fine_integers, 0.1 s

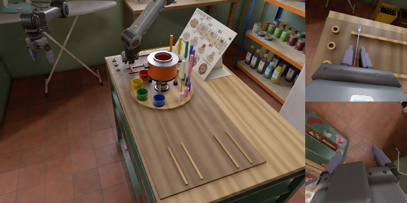R 554 -106 124, 0 0 -100, 0 -100 0, 94. L 293 277 33, -54 -41 -73, -61 79 0, 22. Base. Camera 1387 778 735, -72 -22 -65, -30 95 0
55423,-10601,12353,31416,-2,1,9400,29270,27691,3344,7738,-22841,3010,2248,0,0,0

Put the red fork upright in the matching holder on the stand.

55419,-10595,12354,31417,-10,-1,9400,29263,27694,3359,7735,-22837,3015,47,-3,2,0
